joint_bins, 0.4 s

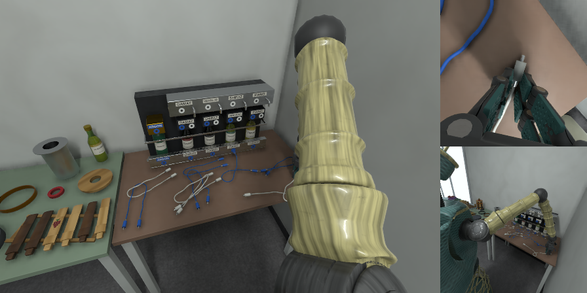R joints 133 43 -46 97 28 -21 2, 390 -855 23, 0 -8 -100, -100 -7 1, 14. Torso joints 639. Base. Head -42 37. Camera 115 -64 762, 59 -53 -60, -67 -74 0

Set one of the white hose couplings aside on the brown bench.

127 130 129 126 127 127 127 54 128 128 128 128 128 128
